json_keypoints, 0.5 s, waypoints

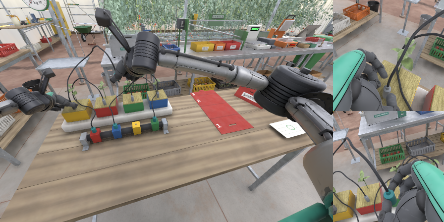R 559 27 1160, 35 65 -68, 89 -45 3, 5, tips 18 32 106, 19 59 108, 6 46 63, -10 44 56, -22 42 51. L 690 253 1000, 48 -47 -74, -70 -71 0, 17, tips 17 -24 107, 17 -69 108, 6 -44 74, -10 -40 66, -21 -39 59. Base. Head -16 35. Camera 120 -24 1352, 74 -23 -64, -28 -96 2
{"right": {"points": [516.3, -50.9, 1240.7, 547.4, 32.5, 1159.3, 569.7, 21.2, 1160.0], "thumb": [18.0, 32.4, 106.5], "index": [18.9, 59.4, 107.9], "middle": [6.5, 45.6, 62.9], "ring": [-9.9, 43.6, 55.6], "little": [-21.7, 41.9, 50.5]}, "left": {"points": [632.8, 309.4, 1088.8, 677.1, 240.0, 999.6, 703.0, 266.5, 999.5], "thumb": [16.9, -24.3, 106.6], "index": [16.9, -69.0, 108.0], "middle": [5.8, -43.7, 74.0], "ring": [-9.7, -40.3, 65.8], "little": [-21.0, -39.1, 59.3]}, "base": [0.0, 0.0, 0.000], "head": [-0.283, 0.612]}

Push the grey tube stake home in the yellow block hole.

{"right": {"points": [545.1, -82.7, 1183.3, 554.8, 5.5, 1101.8, 574.4, 1.4, 1102.2], "thumb": [18.0, 40.2, 102.7], "index": [20.4, 49.4, 102.9], "middle": [6.5, 45.5, 63.0], "ring": [-10.0, 43.8, 55.2], "little": [-21.3, 41.9, 50.6]}, "left": {"points": [618.5, 322.2, 1118.8, 662.6, 252.6, 1029.5, 689.0, 279.6, 1029.5], "thumb": [16.6, -23.7, 106.6], "index": [16.4, -69.3, 108.0], "middle": [5.7, -43.7, 74.2], "ring": [-9.8, -39.6, 65.1], "little": [-20.7, -39.1, 59.3]}, "base": [0.1, -0.1, 0.000]}
